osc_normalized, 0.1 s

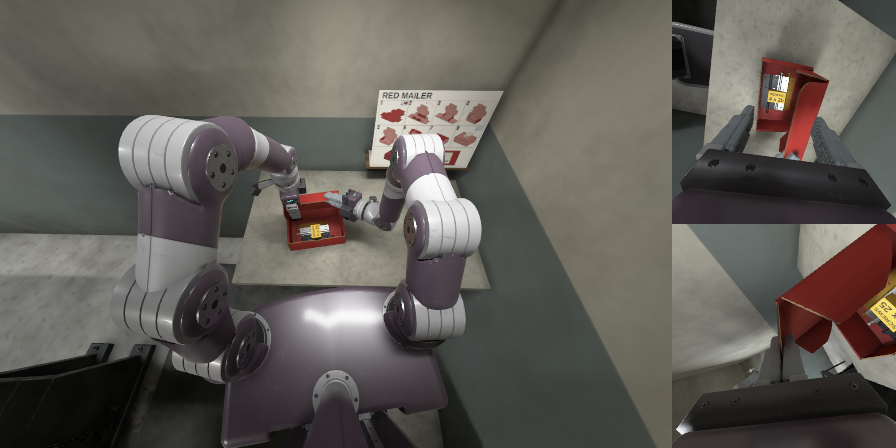R 487 -62 228, 64 74 -21, -31 0 -95, 7. L 441 53 281, 17 0 -99, 99 0 17, 80. Base. Camera -2 -22 864, 51 -7 -86, -14 -99 -1

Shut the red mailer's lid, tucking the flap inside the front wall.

[-0.005, -0.004, -0.018, 0.003, -0.137, 0.003, 0.97, 0.093, -0.044, -0.019, 0.000, 0.000, 0.000, -0.71, 0.000, 0.000, 0.000]
